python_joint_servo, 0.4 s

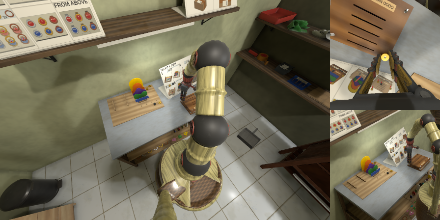R joints 32 17 32 91 -1 40 -58, 505 -302 83, 0 -1 -100, -45 89 -1, 24. Torso joints 192. Base. Camera 36 153 870, 47 -26 -85, -49 -87 0
arm.servo_j([0.562, 0.292, 0.565, 1.587, -0.010, 0.691, -1.017])
arm.gripper.move(0.024)
torso.move(0.192)
base.move(0.000, 0.000, 0.000)

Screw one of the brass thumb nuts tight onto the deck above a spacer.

arm.servo_j([0.560, 0.292, 0.568, 1.586, 0.000, 0.685, -0.063])
arm.gripper.move(0.001)
